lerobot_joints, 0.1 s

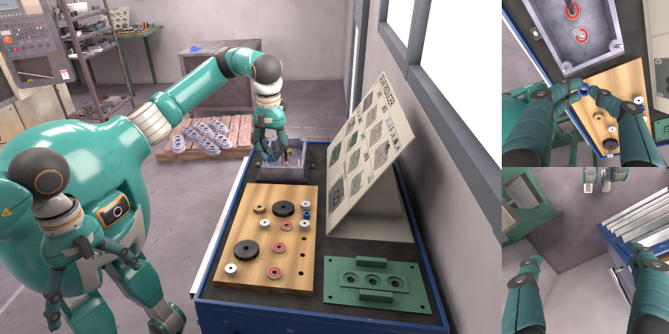R joints 109 68 -55 122 114 -103 -6, 367 -149 1073, 0 0 -100, 0 100 0, 126, tips 0 -75 146, 12 74 147, -12 74 147. L joints 131 107 -95 117 -67 97 36, 373 383 1067, 0 -1 -100, 100 -1 0, 7, tips 0 13 145, 12 -11 147, -12 -13 147. Torso joints 438. Base. Camera 842 -281 1534, -54 66 -52, 80 59 -8
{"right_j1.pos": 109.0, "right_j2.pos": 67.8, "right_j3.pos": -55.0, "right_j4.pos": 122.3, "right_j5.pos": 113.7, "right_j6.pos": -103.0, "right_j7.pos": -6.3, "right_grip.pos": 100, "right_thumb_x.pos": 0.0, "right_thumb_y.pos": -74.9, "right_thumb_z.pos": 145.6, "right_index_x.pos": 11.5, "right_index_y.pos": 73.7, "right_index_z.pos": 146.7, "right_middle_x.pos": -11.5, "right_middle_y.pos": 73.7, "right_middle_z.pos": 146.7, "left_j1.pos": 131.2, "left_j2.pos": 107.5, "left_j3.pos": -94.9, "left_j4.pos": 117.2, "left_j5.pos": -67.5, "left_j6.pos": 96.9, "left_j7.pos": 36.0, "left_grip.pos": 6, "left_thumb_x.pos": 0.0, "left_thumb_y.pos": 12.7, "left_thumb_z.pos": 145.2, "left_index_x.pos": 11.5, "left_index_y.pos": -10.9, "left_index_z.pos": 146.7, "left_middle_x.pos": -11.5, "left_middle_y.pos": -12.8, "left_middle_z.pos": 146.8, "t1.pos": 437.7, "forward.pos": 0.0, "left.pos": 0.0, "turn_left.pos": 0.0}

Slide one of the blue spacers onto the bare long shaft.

{"right_j1.pos": 109.0, "right_j2.pos": 67.8, "right_j3.pos": -55.0, "right_j4.pos": 122.3, "right_j5.pos": 113.7, "right_j6.pos": -103.0, "right_j7.pos": -6.3, "right_grip.pos": 100, "right_thumb_x.pos": 0.0, "right_thumb_y.pos": -74.9, "right_thumb_z.pos": 145.6, "right_index_x.pos": 11.5, "right_index_y.pos": 73.6, "right_index_z.pos": 146.8, "right_middle_x.pos": -11.5, "right_middle_y.pos": 73.6, "right_middle_z.pos": 146.8, "left_j1.pos": 130.7, "left_j2.pos": 110.9, "left_j3.pos": -93.0, "left_j4.pos": 112.0, "left_j5.pos": -68.5, "left_j6.pos": 101.6, "left_j7.pos": 28.5, "left_grip.pos": 0, "left_thumb_x.pos": 0.0, "left_thumb_y.pos": 4.6, "left_thumb_z.pos": 142.2, "left_index_x.pos": 11.5, "left_index_y.pos": -4.9, "left_index_z.pos": 144.5, "left_middle_x.pos": -11.5, "left_middle_y.pos": -5.8, "left_middle_z.pos": 144.4, "t1.pos": 437.7, "forward.pos": 0.0, "left.pos": 0.0, "turn_left.pos": 0.0}
